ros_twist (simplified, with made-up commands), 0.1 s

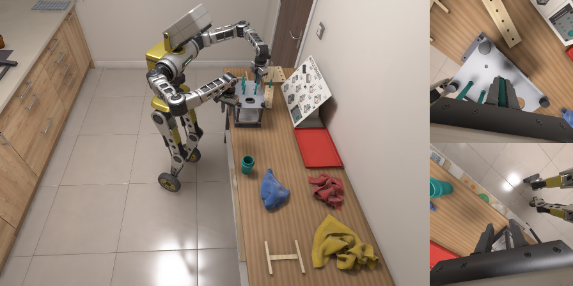R 429 -143 227, 0 0 -100, -99 13 0, 33. L 484 186 232, 0 0 -100, 84 -54 0, 11. Base. Camera 825 -1172 1238, -27 60 -76, 90 44 3

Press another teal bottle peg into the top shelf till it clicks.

right_twist: {linear: {x: 0.000, y: 0.000, z: 0.000}, angular: {x: 0.00, y: 0.00, z: 0.00}}
right_gripper: {position: 0.033}
left_twist: {linear: {x: -0.023, y: -0.009, z: -0.072}, angular: {x: 0.00, y: 0.00, z: 0.00}}
left_gripper: {position: 0.000}
cmd_vel: {linear: {x: 0.000, y: 0.000}, angular: {z: 0.00}}
